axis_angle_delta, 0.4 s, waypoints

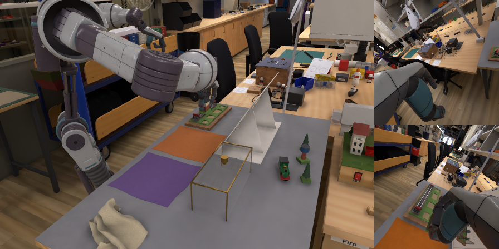R 513 -248 997, -11 14 -98, 82 57 -1, 40, tips 22 26 153, 34 86 155, 9 86 155. L 522 403 1127, 0 0 -100, -100 0 0, 35, tips 21 -20 153, 21 -96 155, 9 -54 93. Base. Camera -97 -1350 1506, 38 82 -44, 90 -44 -3

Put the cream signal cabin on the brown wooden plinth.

right position: 10.5 10.6 -3.3; rotation: -0.01 -0.77 0.64 0.6; gripper: 2.5; thumb: 0.0 0.9 -0.1; index: 0.0 -0.5 -0.1; middle: 0.0 -0.4 -0.1
left position: 0.0 0.0 0.0; rotation: -0.85 -0.51 -0.16 0.1; thumb: 0.0 0.0 0.0; index: 0.0 0.0 0.0; middle: 0.0 0.0 -0.1
base: 0.0 0.0 0.0
